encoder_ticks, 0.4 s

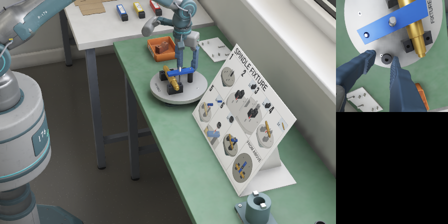R joints -34 56 71 0 54 -41, 598 383 72, -1 0 -100, -96 27 1, 39. Torso joints 178. Base. Camera 756 -1378 1235, -9 78 -62, 99 12 0
1661,2688,2850,2049,2657,1586,39,178,0,0,2048

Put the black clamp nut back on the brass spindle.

1662,2701,2853,2048,2637,1585,33,178,0,0,2048
